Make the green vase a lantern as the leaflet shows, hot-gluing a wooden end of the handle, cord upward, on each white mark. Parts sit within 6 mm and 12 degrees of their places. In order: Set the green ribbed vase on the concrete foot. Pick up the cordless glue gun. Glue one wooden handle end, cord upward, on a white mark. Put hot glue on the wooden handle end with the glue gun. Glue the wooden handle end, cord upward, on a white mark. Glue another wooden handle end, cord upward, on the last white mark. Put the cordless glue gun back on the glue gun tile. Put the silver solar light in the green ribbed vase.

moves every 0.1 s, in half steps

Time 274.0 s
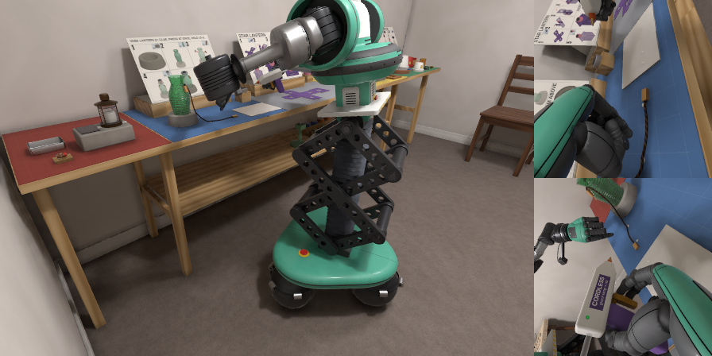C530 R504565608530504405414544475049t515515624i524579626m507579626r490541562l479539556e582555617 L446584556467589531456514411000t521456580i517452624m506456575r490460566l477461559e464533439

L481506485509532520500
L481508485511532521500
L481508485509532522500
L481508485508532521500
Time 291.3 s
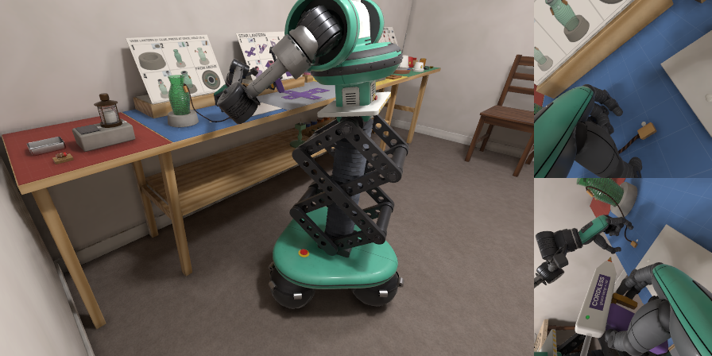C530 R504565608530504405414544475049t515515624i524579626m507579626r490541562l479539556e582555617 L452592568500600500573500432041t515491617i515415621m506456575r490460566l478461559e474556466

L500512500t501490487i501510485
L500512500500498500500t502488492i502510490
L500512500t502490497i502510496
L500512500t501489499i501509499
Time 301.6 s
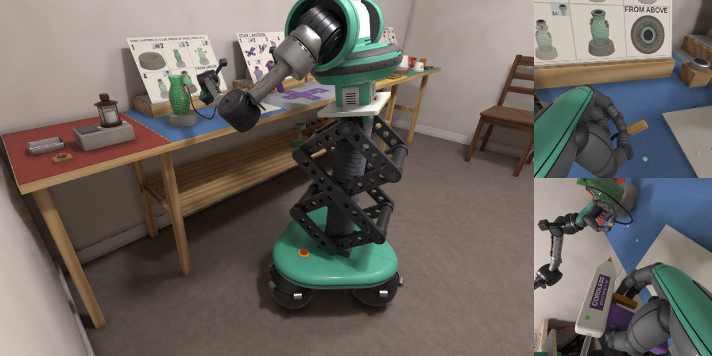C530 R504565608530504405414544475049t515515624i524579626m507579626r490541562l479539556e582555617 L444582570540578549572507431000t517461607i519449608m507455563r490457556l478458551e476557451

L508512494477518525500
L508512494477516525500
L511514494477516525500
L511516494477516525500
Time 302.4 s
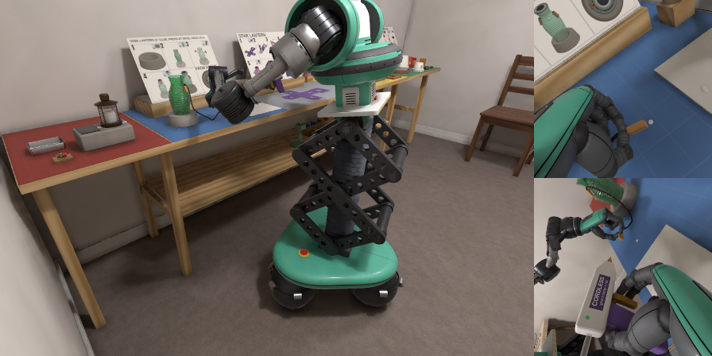C530 R504565608530504405414544475049t515515624i524579626m507579626r490541562l479539556e582555617 L447592566515598511551502414000t517461607i519449608m507455563r490457556l478458551e471552456

L510530493484512517500
L507528496489508512500
L504522498
L503516500
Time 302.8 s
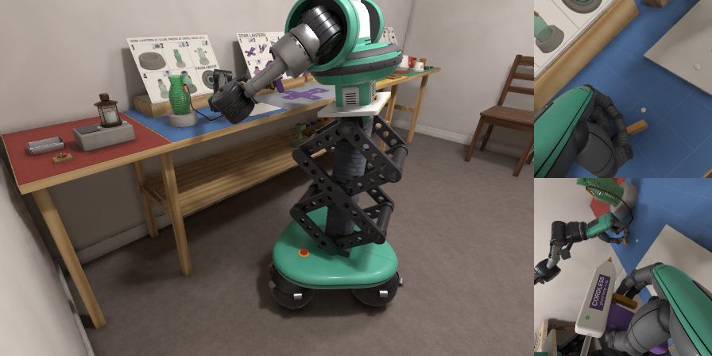C530 R504565608530504405414544475049t515515624i524579626m507579626r490541562l479539556e582555617 L448597565508600504547500412000t517461607i519449608m507455563r490457556l478458551e471553457

L501514499
L500512500
hold
hold
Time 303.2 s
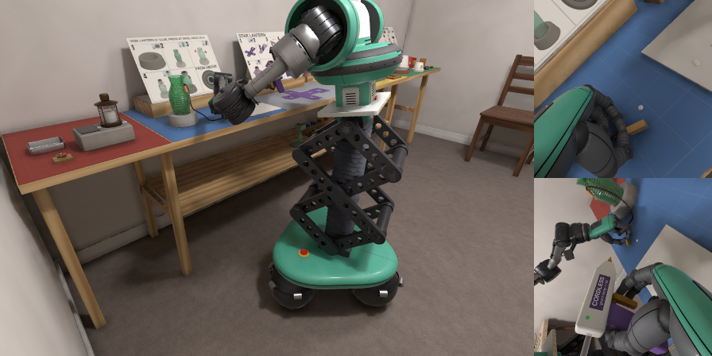C530 R504565608530504405414544475049t515515624i524579626m507579626r490541562l479539556e582555617 L448599565508600504547500412000t517461607i519449608m507455563r490457556l478458551e472554458

hold
hold
hold
L501498501
L503498503
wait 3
Lt504478483i505521482
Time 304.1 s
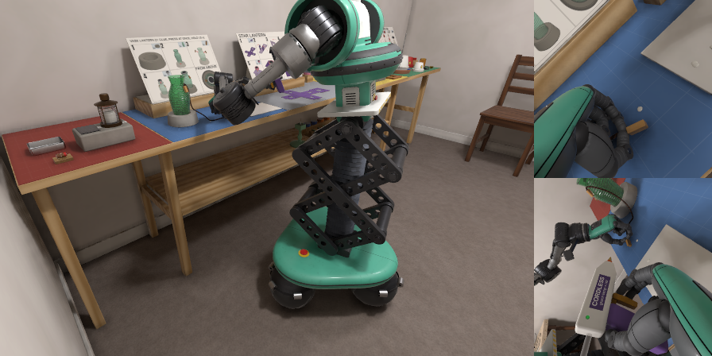C530 R504565608530504405414544475049t515515624i524579626m507579626r490541562l479539556e582555617 L448599565508600504547500412000t517461607i519449608m507455563r490457556l478458551e472554458

Lt502489492i502509491m500501504r500501502l501501502
Lt500505498i499491498m500502508r500501505l501502506
Lt500512500i498482500m500501507r500502505
Lt500516502i497481501m500500506
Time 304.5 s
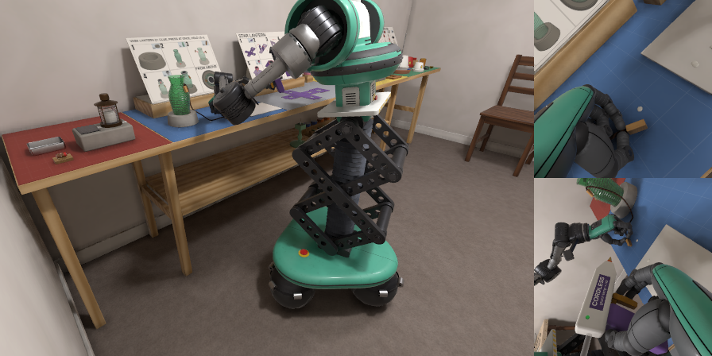C530 R504565608530504405414544475049t515515624i524579626m507579626r490541562l479539556e582555617 L448599565508600504547500412000t517465605i519441606m507457569r490458560l479460556e472554458

Li498487501m500499505r500500502
Lt499505500i499496500r500500502l500500502
Li500501500
Lr500500502l500500502
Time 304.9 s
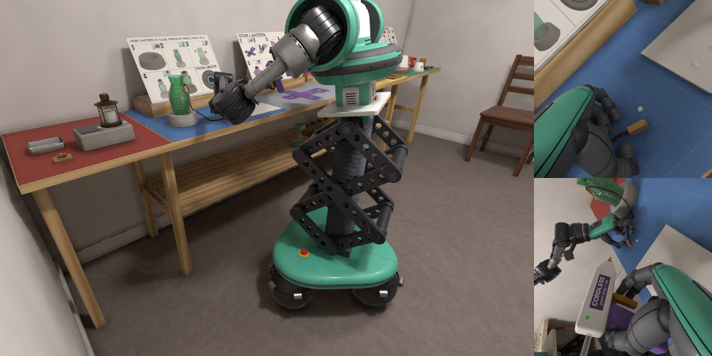C530 R504565608530504405414544475049t515515624i524579626m507579626r490541562l479539556e582555617 L448599565508600504547500412019t517476607i517429608m507456574r490459563l479461558e472554458

Lr500500502
L503498500
L506494500r500501501
L510494501r500501501
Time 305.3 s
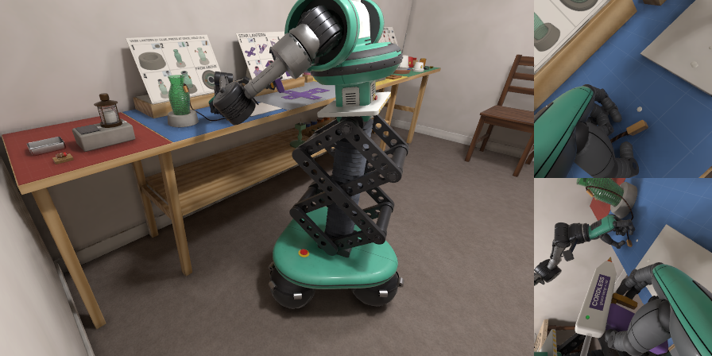C530 R504565608530504405414544475049t515515624i524579626m507579626r490541562l479539556e582555617 L449599565508600504547500412018t516476606i517431608m507456574r490459565l479460559e472554458

L514494505
L517498508
L516498507r500500501
L516500504
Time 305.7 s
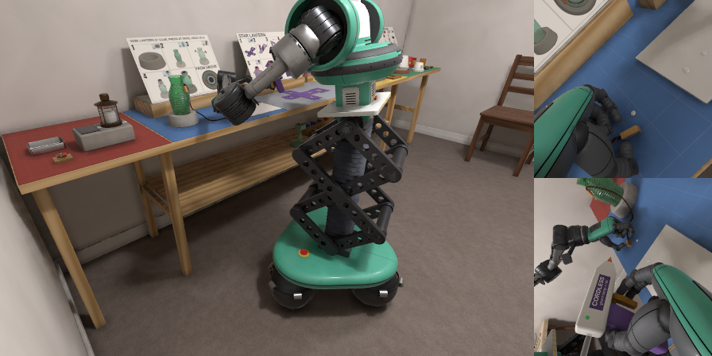C530 R504565608530504405414544475049t515515624i524579626m507579626r490541562l479539556e582555617 L452598566508600504547500412018t516476606i517431608m507456574r490460566l479460559e472554458

hold
hold
hold
hold
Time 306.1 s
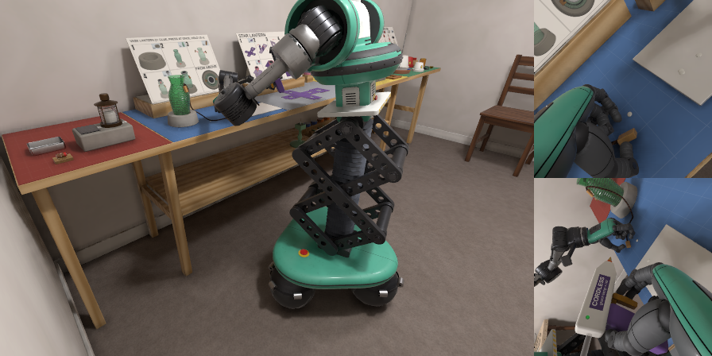C530 R504565608530504405414544475049t515515624i524579626m507579626r490541562l479539556e582555617 L453598567508600504547500412018t516476606i517431608m507456574r490460566l479460559e473555459

L500498500
hold
hold
L500490500t500503500i500497500
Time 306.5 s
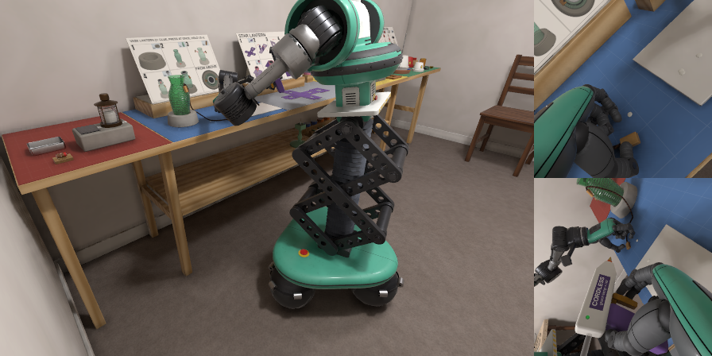C530 R504565608530504405414544475049t515515624i524579626m507579626r490541562l479539556e582555617 L453598567508600504547500412018t516476606i517431608m507456574r490460566l479460559e473555459

L500478500
L499460499
L497444497500496500500
L491426495499484501500e480476503
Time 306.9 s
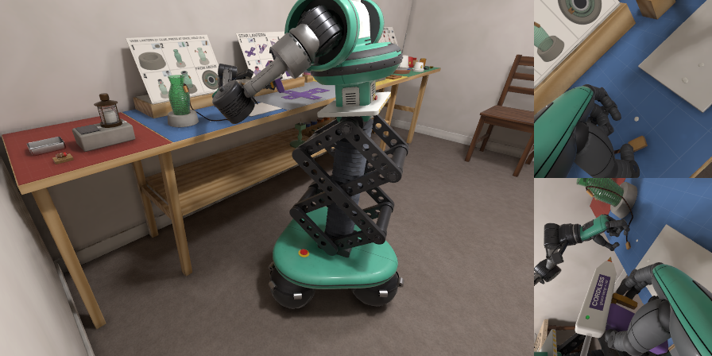C530 R504565608530504405414544475049t515515624i524579626m507579626r490541562l479539556e582555617 L453591567508600505548500412022t516479606i517428608m507456574r490460566l479460559e471553459

L486416489497472500500
L480414486497466500500
L478416485497462500500
L478418488496462502500
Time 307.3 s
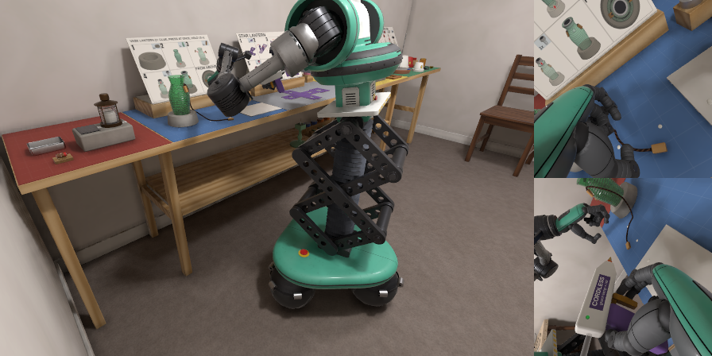C530 R504565608530504405414544475049t515515624i524579626m507579626r490541562l479539556e582555617 L449574564506600505566499425022t517479606i517428608m507456574r490460566l479460559e467548461

L478418488496462502500
L478418488497462500500
L475420485497462500500
L470426485496460502500
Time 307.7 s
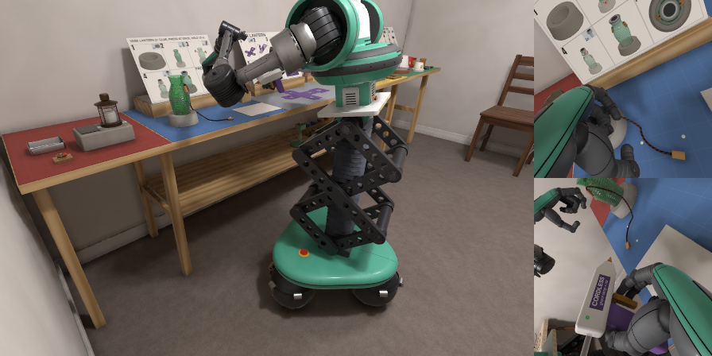C530 R504565608530504405414544475049t515515624i524579626m507579626r490541562l479539556e582555617 L444557561505600504584498446022t517479606i517428608m507456574r490460566l479460559e464542467

L461436486496460502500
L449452487496462502500e487462529
L435466488496462502500e489464523
L426476488497462503500
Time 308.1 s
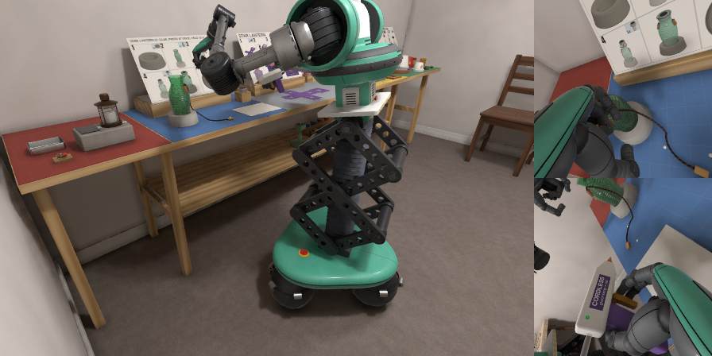C530 R504565608530504405414544475049t515515624i524579626m507579626r490541562l479539556e582555617 L433547559503600503596498472022t517479606i517428608m507456574r490460566l479460559e462535473

L425478487497462503500
L425478487497462503500
L426478488499462501500
L426480488499462501500
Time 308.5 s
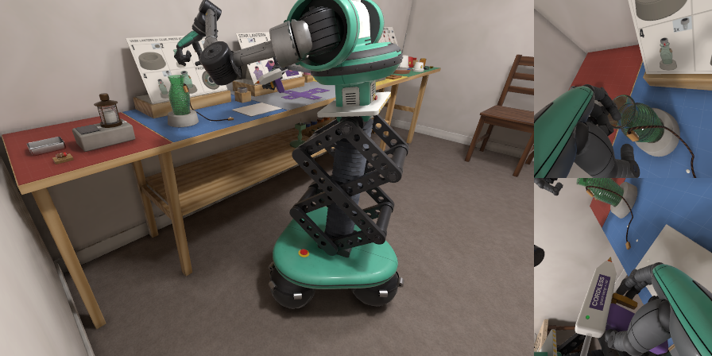C530 R504565608530504405414544475049t515515624i524579626m507579626r490541562l479539556e582555617 L417542556502600501600498499022t517479606i517428608m507456574r490460566l479460559e461529479

L429480488497464503500
L443482490497472503500
L460488493499480501500
L479494496499488501500
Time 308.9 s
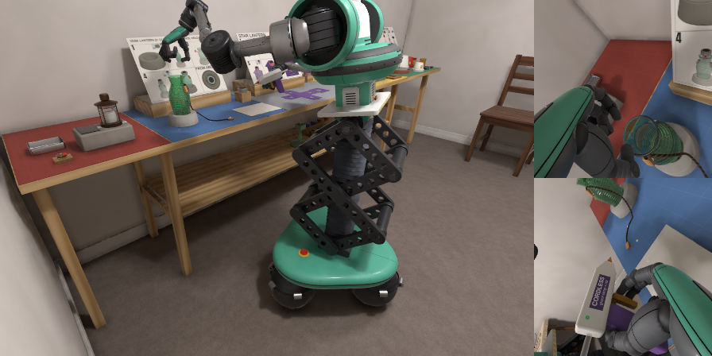C530 R504565608530504405414544475049t515515624i524579626m507579626r490541562l479539556e582555617 L405539554501600500598499520022t517479606i517428608m507456574r490460566l479460559e461522486

hold
L500498500500500503500
hold
hold
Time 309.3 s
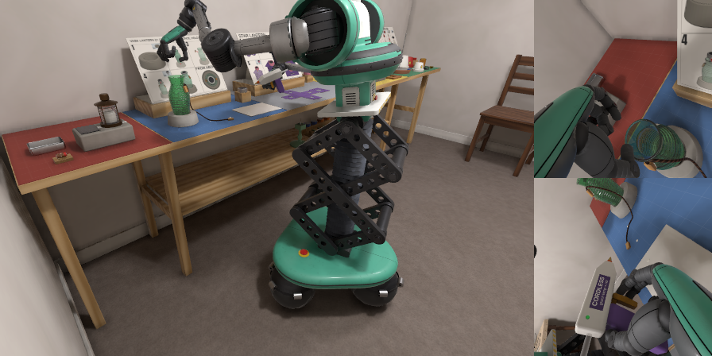C530 R504565608530504405414544475049t515515624i524579626m507579626r490541562l479539556e582555617 L404539554500600500598500522022t517479606i517428608m507456574r490460566l479460559e461521486

hold
Lt501502504i499496506m499500504
Lt501510513i501486515m499497522
Lt502522517i501474516m498476542
Lt498529512i506474510m500451544
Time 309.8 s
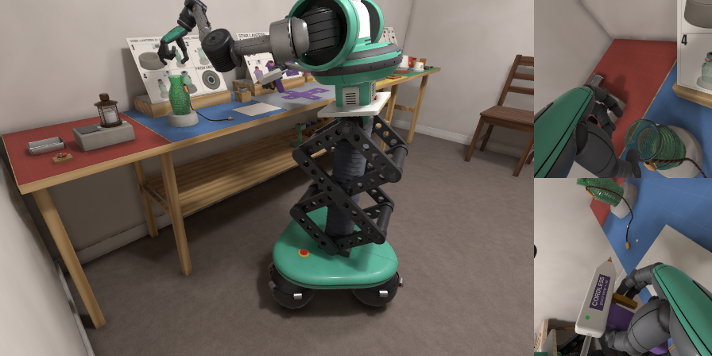C530 R504565608530504405414544475049t515515624i524579626m507579626r490541562l479539556e582555617 L404539554500600500598500522041t518488619i517413622m505453597r490460566l479460559e461521486

Lt499523505i506482502m499442529
Lt498512500i506493500m502463510
Lt499505499i503498500m501480501
Li501499500
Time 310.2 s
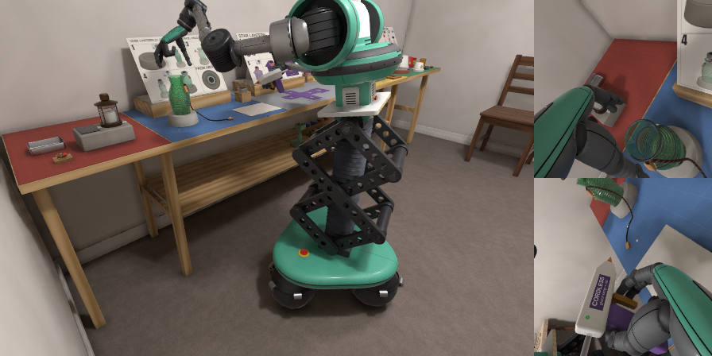C530 R504565608530504405414544475049t515515624i524579626m507579626r490541562l479539556e582555617 L404539554500600500598500522096t516511623i524395624m506398626r490460566l479460559e461521486

L500502500t499496501i500503501m501503500
L499522501t499490501i500507501m501510500
L499544504t500489501i500511501m500511500
L499556501501500499500t500495500m500504500
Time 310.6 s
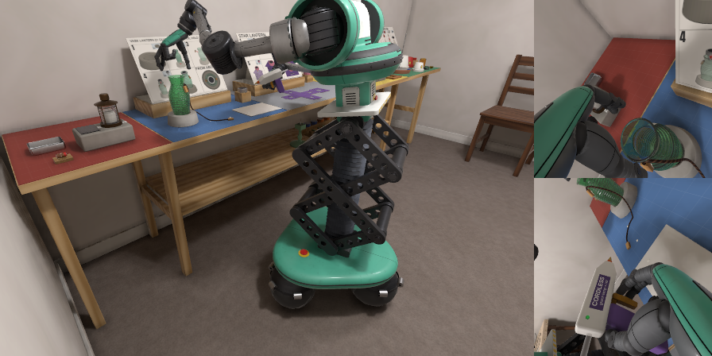C530 R504565608530504405414544475049t515515624i524579626m507579626r490541562l479539556e582555617 L404543555500600500598500522085t515503625i524403627m507404626r490460566l479460559e462524486

L499552501i500500499
L500542500t500493501m500504500r500500499e501516490
L500528500t500498500i500500499m500501499r500501500
L501514499t500494501i500503500m500502500r500500499
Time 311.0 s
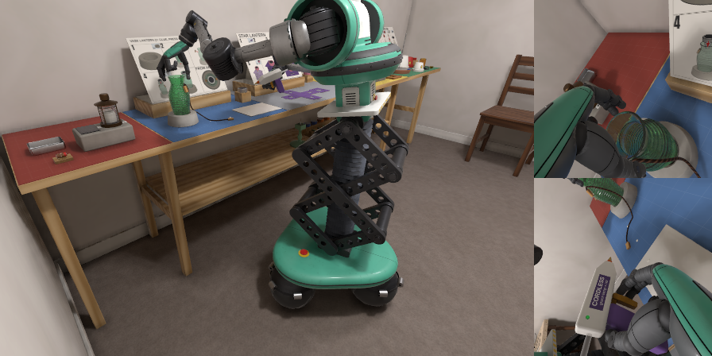C530 R504565608530504405414544475049t515515624i524579626m507579626r490541562l479539556e582555617 L404552555500600500598500522078t515498625i524404626m506407626r490460566l479460559e462527485

Lt500488500i500507500m500505499r500500497l500500498
Lt500502500i500501500m500499500r500499500l500501500
Lr500500501
Lt500503499i500501499m500503500
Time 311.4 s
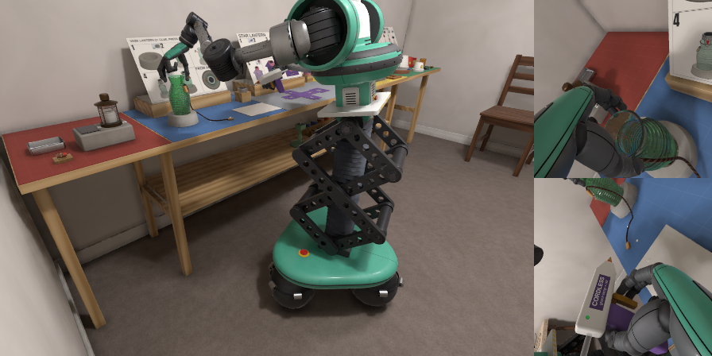C530 R504565608530504405414544475049t515515624i524579626m507579626r490541562l479539556e582555617 L404553555500600500598499522074t515496625i524407626m506407625r490460565l478461559e462528484

L500500500t500492499i500508500m500511500
L500502500i500512500m500512500
Lt500489500i500513500m500512500
Lt500498500i500501500m500501500
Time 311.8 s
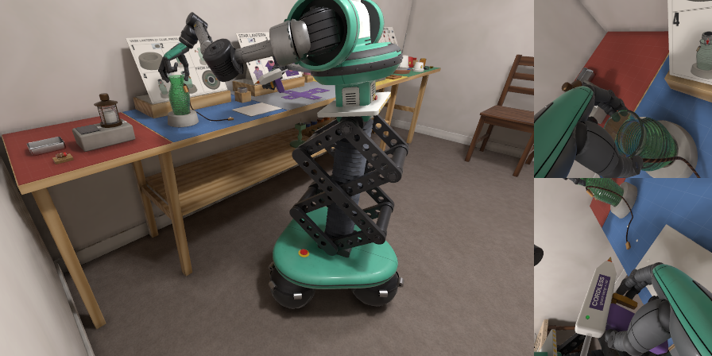C530 R504565608530504405414544475049t515515624i524579626m507579626r490541562l479539556e582555617 L404553555500600500598499522058t515490624i524418625m506418625r490460566l478461559e462528485

Lt500491500i500501500m500503499r500500498l501499499
Lt501483499i499504500m500506499r500500497l501499497
L500494500t501480498i499507500m500508498
L500488500t501479497i499510499m500512498r500500497
L500484500499500501500i499511499m500513498r500500497l500500498
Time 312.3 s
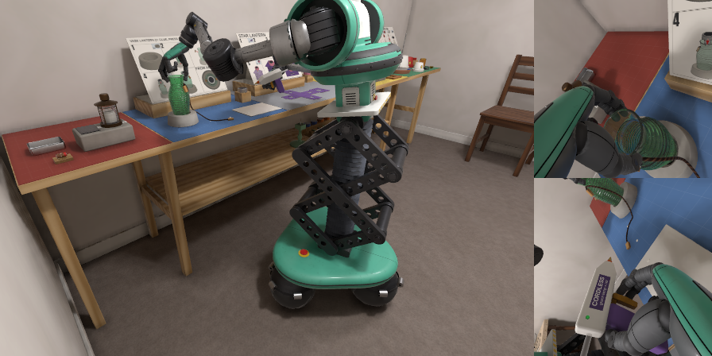C530 R504565608530504405414544475049t515515624i524579626m507579626r490541562l479539556e582555617 L404553555501600500598499522055t516487625i523418626m506417625r490460563l479460556e462528485

L501482501499502501500l500500498
L501488501499512501500r500500497l500499498
L500492500501524501500
L500494497501538501500t500480497r500499497l500499498
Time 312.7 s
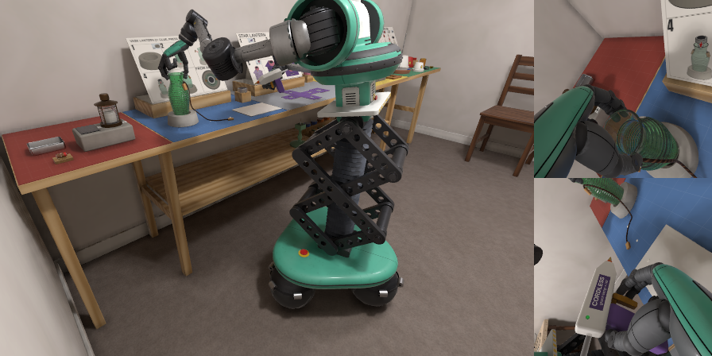C530 R504565608530504405414544475049t515515624i524579626m507579626r490541562l479539556e582555617 L404551555500600500599500513055t516488625i523418626m506418626r490460560l479460554e462527483

L501494499500548500500
L501496499500554500500
L501498499500556500500r499499498l500499498
L501496499500556500500
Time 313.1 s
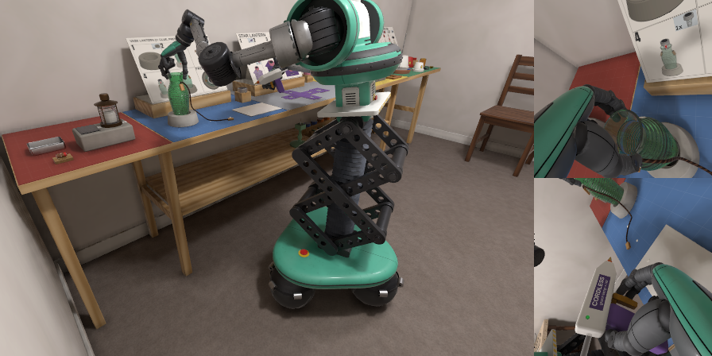C530 R504565608530504405414544475049t515515624i524579626m507579626r490541562l479539556e582555617 L404551555500600499597500477055t515488625i523419626m506418626r490459557l478459552e460530475

L501494499500556500500
L501496499501556499500r500498499e496500466
L500498500503556500500
L500496500501556501500
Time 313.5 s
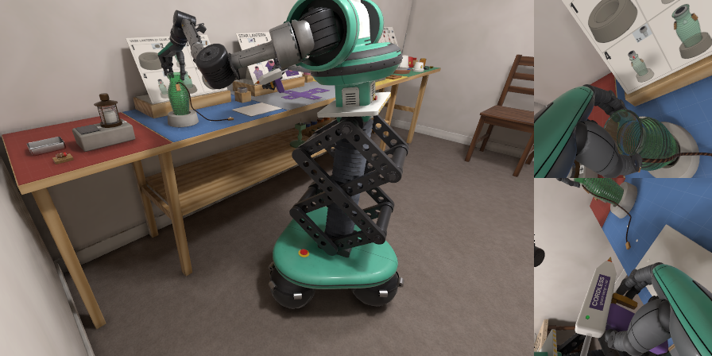C530 R504565608530504405414544475049t515515624i524579626m507579626r490541562l479539556e582555617 L404551555500600500580500440055t515488625i523419626m506418626r490457556l478458551e459530469

L501496499500556500500
L501496499500556500500
L500496500501556499500
L500496500500556500500
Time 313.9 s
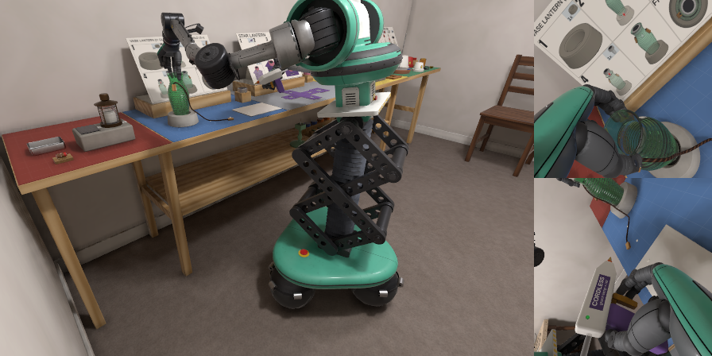C530 R504565608530504405414544475049t515515624i524579626m507579626r490541562l479539556e582555617 L404551555500600500550500413055t515488625i523419626m506418626r490457556l478458551e459530468

L501496499501556501500
L501496499501556501500
L501496499500556500500
L501496501500556500500
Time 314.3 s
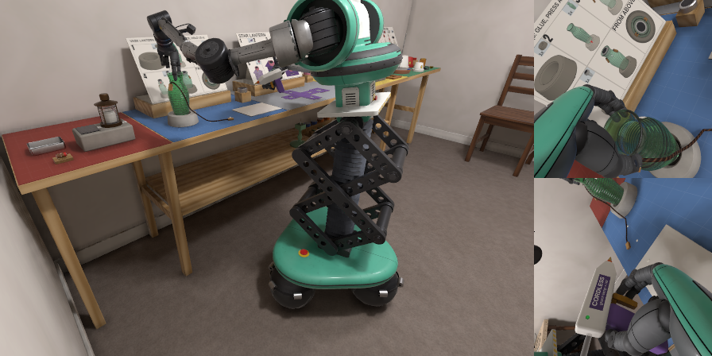C530 R504565608530504405414544475049t515515624i524579626m507579626r490541562l479539556e582555617 L404551555500600500512500401055t515488625i523419626m506418626r490457556l478458551e459526473

L501498499500554500500
L501496499500546500500
L501496499500534500500
L503496500500518500500
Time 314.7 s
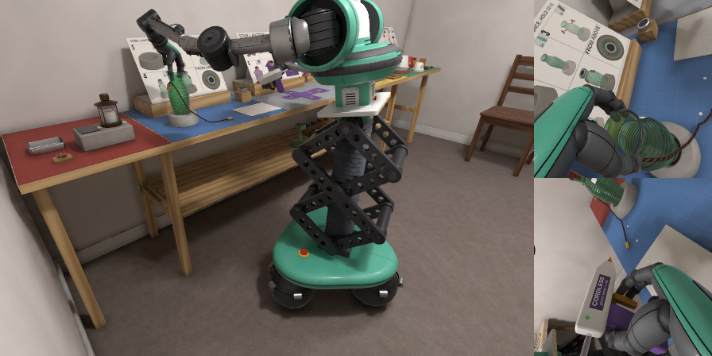C530 R504565608530504405414544475049t515515624i524579626m507579626r490541562l479539556e582555617 L404551555501600500479500402055t515488625i523419626m506418626r490457556l478458551e459519482

hold
L501502499
L499508499
L499512499
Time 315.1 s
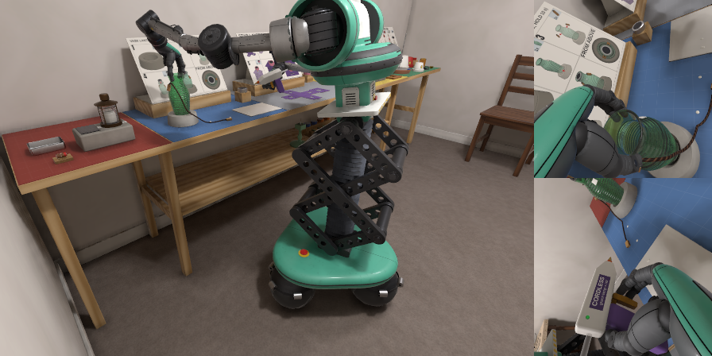C530 R504565608530504405414544475049t515515624i524579626m507579626r490541562l479539556e582555617 L404552555501600500477500403055t515488625i523419626m506418626r490457556l478458551e460519483

L500508500
L503504500
L501500499
hold
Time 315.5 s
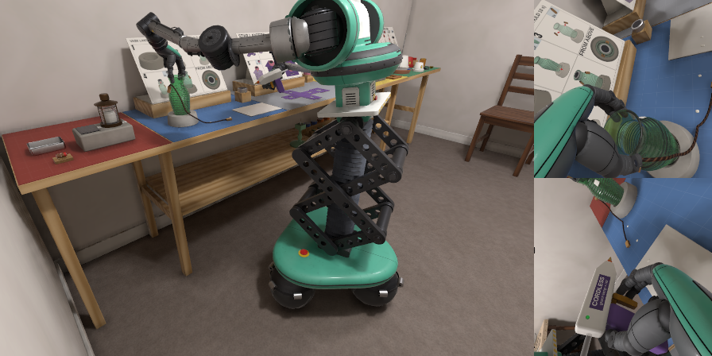C530 R504565608530504405414544475049t515515624i524579626m507579626r490541562l479539556e582555617 L404553555500600500477500403055t515488625i523419626m506418626r490457556l478458551e460519483

hold
Lt501484498i500507499m500509498
Lt500495500i500502500m500503500
Lt500501500i500499500m500499500
L500498500t500501500i500498500
L500492500t500501500i500498500m500498500
L500482500t500502500i500498500m500498500
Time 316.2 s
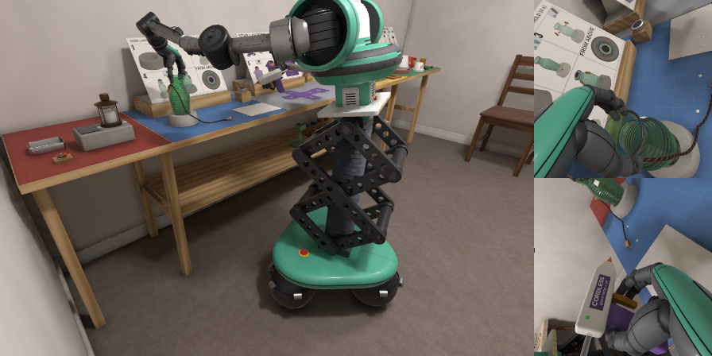C530 R504565608530504405414544475049t515515624i524579626m507579626r490541562l479539556e582555617 L404553555501600500477500403060t516491625i524416625m506416626r490457556l478458551e460519483

L501470499t500505500i500495500m500494500r500501501l500501501
L501460499t499507500i499493500m500493500r500501502
L501454499t499506500i499493500r500502506l501502505
L501454501t500503500i500497500m500498500r500501504l501501504
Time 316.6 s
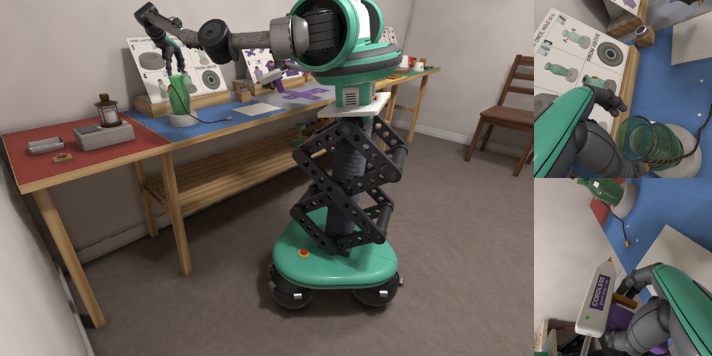C530 R504565608530504405414544475049t515515624i524579626m507579626r490541562l479539556e582555617 L404545555500600500477501403074t515498625i523409626m507409626r490459559l478460554e459515484

L501468501t500500499r500502507l501502504
Lt500499500i500501500r500501505l501502503
Li500501500
Lr500500502l500500502
hold
